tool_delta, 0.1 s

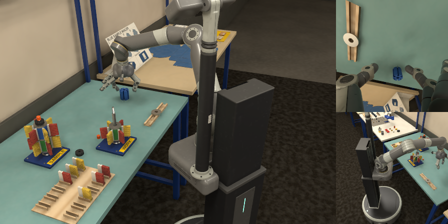R -240 832 1656, -1 97 26, -100 -3 5, 71, tips 0 -49 176, 30 125 156, 0 46 178, -30 126 156. Base. Camera 986, 0 51 86, 100 1 0

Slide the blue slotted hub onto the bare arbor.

R447519521500499500501t500500500m500500500r500499501
